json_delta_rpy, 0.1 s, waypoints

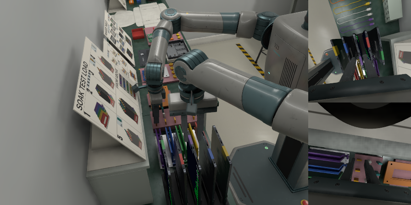R 636 -123 73, 8 0 -100, -6 -100 0, 34. L 565 221 297, 0 -1 -100, 99 -17 0, 31. Camera 720 713 893, -8 -75 -65, -97 19 -11

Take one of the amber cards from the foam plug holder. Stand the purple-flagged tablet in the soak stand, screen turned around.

{"right": {"position": {"x": 1.1, "y": 0.2, "z": -1.4}, "rotation": {"roll": -0.1, "pitch": -0.4, "yaw": 0.0}}, "left": {"position": {"x": 2.4, "y": 15.1, "z": -5.3}, "rotation": {"roll": 0.6, "pitch": -0.2, "yaw": 6.3}}}
